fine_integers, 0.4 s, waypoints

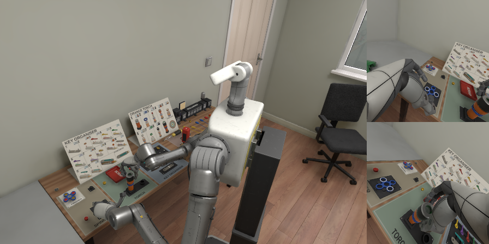R 561 61 128, 0 0 -100, 100 4 0, 52, tips 13 17 134, 26 84 135, 7 85 136, -11 43 69. L 527 284 151, 32 -69 -65, -91 -42 0, 24, tips 15 -23 122, 17 -79 124, 7 -47 80, -11 -43 71. Base. Camera -113 878 1152, 34 -77 -53, -90 -43 5
56083,6148,12772,-21800,-22581,31,5150,1301,1655,13387,2567,8388,13531,730,8463,13572,-1060,4317,6922,52692,28391,15089,21082,-13472,9755,2414,1512,-2270,12197,1685,-7918,12373,661,-4690,7980,-1090,-4323,7089,0,0,0

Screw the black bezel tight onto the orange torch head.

56050,6157,12889,-14546,-27861,-110,5209,1253,1675,13384,2562,8386,13527,726,8475,13568,-1060,4321,7066,52690,28388,15091,21078,-13468,9757,2406,1499,-2198,12200,1683,-7942,12369,662,-4738,7943,-1091,-4361,7011,5,16,3
